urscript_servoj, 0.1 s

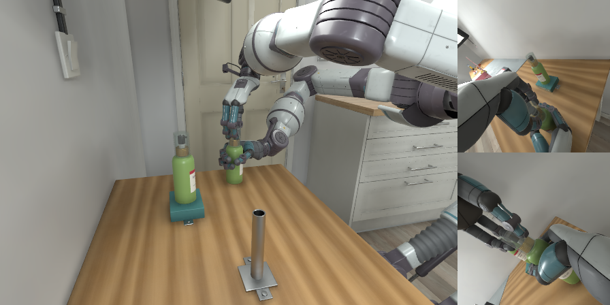R joints 127 76 -122 127 -61 -29 -133, 681 -197 86, 34 94 -5, 94 -34 -4, 1, tips 21 47 149, 29 74 151, 6 64 151. L joints 145 -8 -99 82 89 -113 145, 671 -236 169, 2 1 -100, -49 -87 -2, 28, tips 22 -32 153, 34 -81 154, 9 -81 153. Torso joints 285. Camera 818 546 390, -15 -93 -34, -99 16 -1
servoj([2.2127, 1.3341, -2.1277, 2.2109, -1.0684, -0.5104, -2.3140]) # right
rq_move(252) # right
set_thumb([0.021, 0.047, 0.149]) # right
set_index([0.029, 0.074, 0.151]) # right
set_middle([0.006, 0.064, 0.151]) # right
servoj([2.5296, -0.1436, -1.7247, 1.4398, 1.5555, -1.9770, 2.5380]) # left
rq_move(194) # left
set_thumb([0.022, -0.032, 0.153]) # left
set_index([0.034, -0.081, 0.154]) # left
set_middle([0.009, -0.081, 0.153]) # left
set_torso([0.285])

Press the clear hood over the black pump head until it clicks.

servoj([2.2117, 1.3319, -2.1276, 2.2086, -1.0682, -0.5132, -2.3150]) # right
rq_move(255) # right
set_thumb([0.022, 0.065, 0.143]) # right
set_index([0.029, 0.063, 0.148]) # right
set_middle([0.006, 0.060, 0.150]) # right
servoj([2.5090, -0.1451, -1.7346, 1.4414, 1.5447, -1.9712, 2.5416]) # left
rq_move(226) # left
set_thumb([0.024, -0.061, 0.144]) # left
set_index([0.032, -0.068, 0.151]) # left
set_middle([0.008, -0.067, 0.148]) # left
set_torso([0.284])
